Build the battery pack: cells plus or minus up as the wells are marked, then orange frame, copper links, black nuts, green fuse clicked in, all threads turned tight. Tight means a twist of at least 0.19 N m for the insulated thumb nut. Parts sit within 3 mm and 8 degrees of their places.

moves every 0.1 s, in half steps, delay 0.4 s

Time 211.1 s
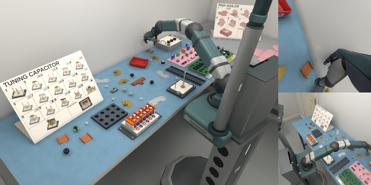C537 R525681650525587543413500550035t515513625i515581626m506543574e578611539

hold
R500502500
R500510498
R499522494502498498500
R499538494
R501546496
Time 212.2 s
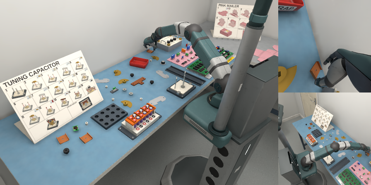C537 R526691649525586544413500549035t515513625i515581626m506543574e577614540

hold
Rt500505500i500495500
hold
Rt500505500i500495500
Rt500504500i500494500
Rt500504500i500494500
Rt500504500i500496500
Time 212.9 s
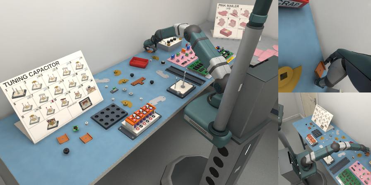C537 R526694649525586544413500549033t515513625i515580626m506543574e577615541

Rt500503499i500495499
Rt501505499i501494499m500500497
hold
Rt500507499i500493499m500500497
R500500500498502502500i500493499m500500497
R500500502495504503500
R499500504491510506500m500500497
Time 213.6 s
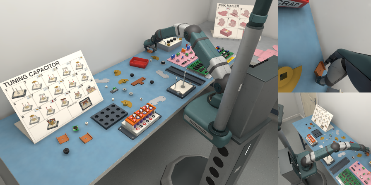C537 R526694649525586544413500549025t515518624i515573626m506543573e577615541

R501500504486518509500
R501498504481522512500
R501500504481526514500
R503500505480528516500
R503500505482528517500t501506499m500501499
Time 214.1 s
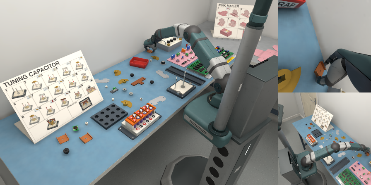C537 R525694649524588540415500552025t515518624i515573626m506544569e576616542

R503500505484528517500
R503500505484528517500
R503500505486528517500
R503500505488528518500
R503500503488530518500
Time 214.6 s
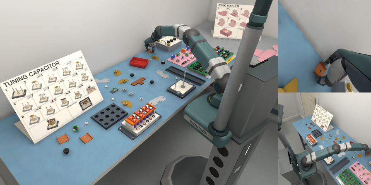C537 R526694649518597519430500571025t514518624i515573626m506544567e576622544

R505500503490530518500
R505502503492530519500
R506500501492530519500
R504500501492530519500
R504502501493528521500
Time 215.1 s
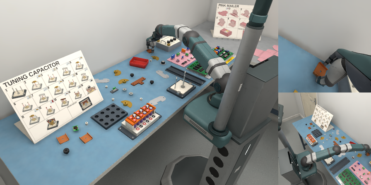C537 R526694649504600503452500588025t515518624i515573626m506544567e577625546

R504502499495528522500
R506502499497528522500
R506500499497526522500
R504500499498522518500
R502488500499516514500
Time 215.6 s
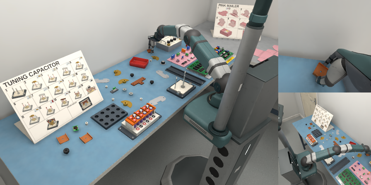C537 R526694650485599497478500598025t515518624i515573626m506544567e579622546

R502470500
R500444500500502502500
R500422500
R504416491
R511424476500500500500
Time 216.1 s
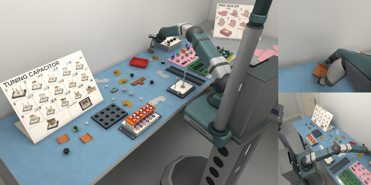C537 R527693650467595500500500600025t515518624i515573626m506544567e580617544

R522442454
R535462430
R543476413
R545482405
R545486405498502500500
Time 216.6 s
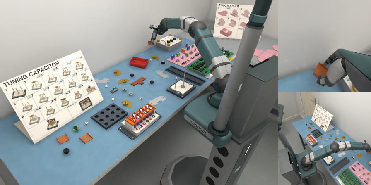C537 R528675647466594500501500600025t515518624i515573626m506544567e583607539

R544488409
R537492424
R526494446
R514498472
R506500489
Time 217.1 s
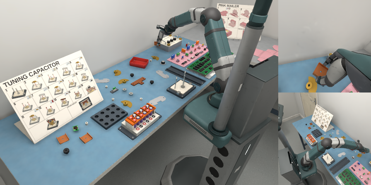C537 R539668625466594501502499600025t515518624i515573626m506544567e591584521

R500500498
hold
hold
B498500500
B491500499
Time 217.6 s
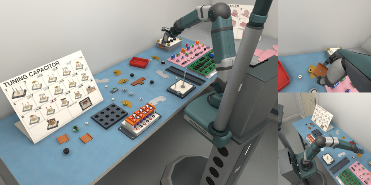C537 R545666612466594501502500600025t515518624i515573626m506544567e595577510

B480500499
B470500499
B461500498
B453500497
B446500497
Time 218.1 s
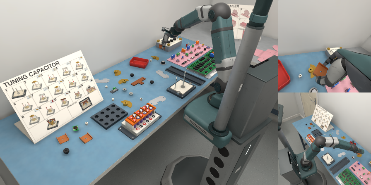C537 R545667611467594500502500600025t515518624i515573626m506544567e596577510

B440500497
B436500496
B433500495
B432500495
B433500496
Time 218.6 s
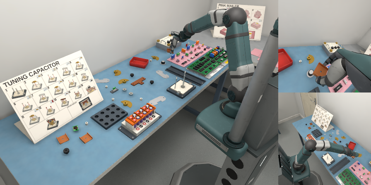C537 R560666594467594501503500600025t515518624i515573626m506544567e610577492

B436500496
B439500496
B444500496
B451500497
Rt499506500i501493499 B459500497
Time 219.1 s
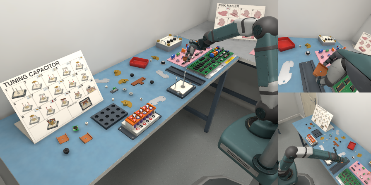C537 R584666565466594501505500600025t515518624i515573626m506544567e632577463

B468500498
B477500499
B487500499
hold
hold
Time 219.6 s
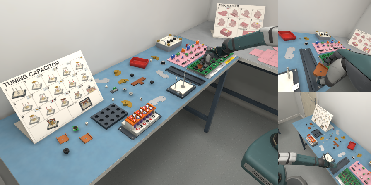C537 R602666542466594502506500600026t515518624i515573626m506544567e649577439

hold
hold
Rt502507499
hold
hold
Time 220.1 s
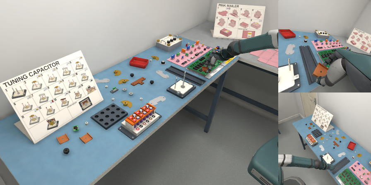C537 R606666537467594502506500600026t514518625i515573626m506544567e653577434

hold
R497500485500498500500
R495500468500496500500
R490498443500492498500
R485498419500488498500
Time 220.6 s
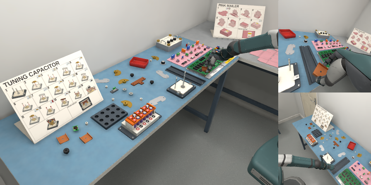C537 R606666537467594502506500600025t515518625i515573626m506544567e653577434

R480498402498486498500
R480498393498484498500
R474500394499482496500
R467500397499480496500
R448500409498478498500
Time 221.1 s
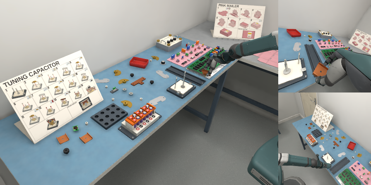C537 R604666526467595501501500600025t515518625i515573626m506544567e654573426

R428500423500474498500
R411500440501472496500
R396500449498472498500
R390500452498472498500
R388500451500472498500
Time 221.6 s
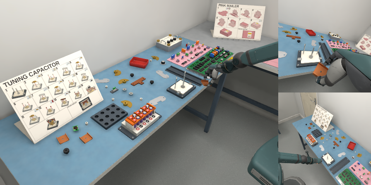C537 R596666498470595495483500599025t515518625i515573626m506544567e658568410

R387498453500474498500
R387498453500474498500
R390500452502474498500
R390500452502476500500
R390498452500478500500
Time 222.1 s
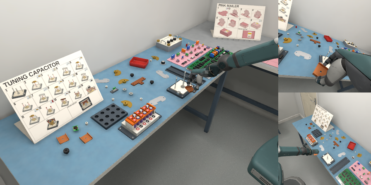C537 R571666485476596489459500591025t515518625i515573626m506544567e651570412

R390498452500478498500
R390500452502478498500
R394502453502480500500
R405504457502482500500
R422508465502486500500
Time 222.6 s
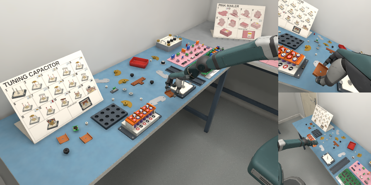C537 R542666473481597485439500579025t515518625i515573626m506544567e637575416

R448510477500492500500
R470510485500496500500
R487506493
hold
hold
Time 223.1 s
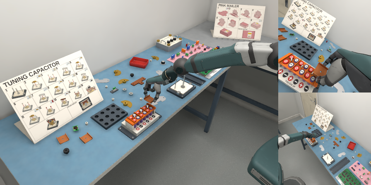C537 R517667462486598484426500567025t515518625i515573626m506544567e622583418

hold
R509504494t500510498i501490498m500500499
R516510491498500500500t500511498m500500498
R514514491i501489498m500500497
R509518494
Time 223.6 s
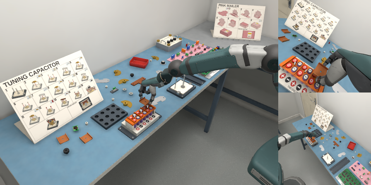C537 R513669460486598483425500566025t515518625i515573626m506544567e619585418

R505516497498500498500
R502510500
hold
hold
hold
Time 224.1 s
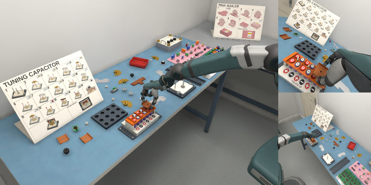C537 R516672458486598483425501566025t514519624i515573626m506545564e620584417

R500500500
hold
R500504498
R500510498
R500512500
R500512500502498500500
R500508500507490495500
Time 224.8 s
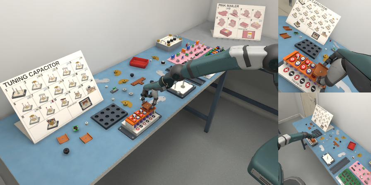C537 R516673459487598482425502566025t514519624i515573626m506544563e619585418

R500504500508486493500
R502502500500500500500
R503504503490516508500
R504504501487522512500
R500504498488518510500
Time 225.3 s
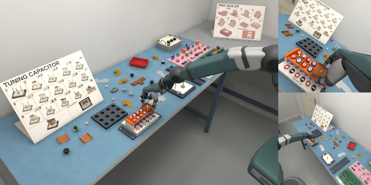C537 R516676458490598485422501563025t515519624i515573626m506544563e618586418

R498500498498502502500
R496500499508486493500
R498500500508486491500
hold
R502500500502498498500
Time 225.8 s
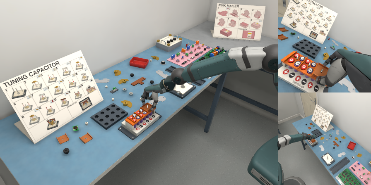C537 R516676458481596480430502571025t514519624i515573626m506544563e619585418

hold
R500500500500500500500
hold
R500502500t501508499i501492499
Rt500503500i500497500
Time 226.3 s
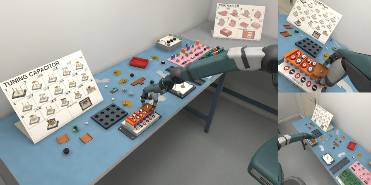C537 R516676458487598483425502566025t514519624i515573626m506544563e618586418

Rt500499500i500501500
Rt500497500i500503500
Rt500495500i500505500
Rt500492500i500509500m500499505
Rt501496500i501506500m500499507
Rt501499500i500503500m500499507
R500498500m500500506
R500488500
R500478500
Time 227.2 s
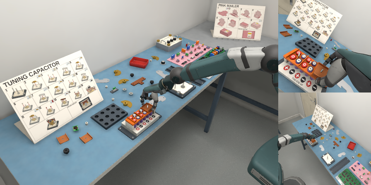C537 R516677458487598483425502566033t514513625i515579626m506544564e618586418

R500466500m500500501
R500458500m500500501
R500462500
R500472500
R500484500
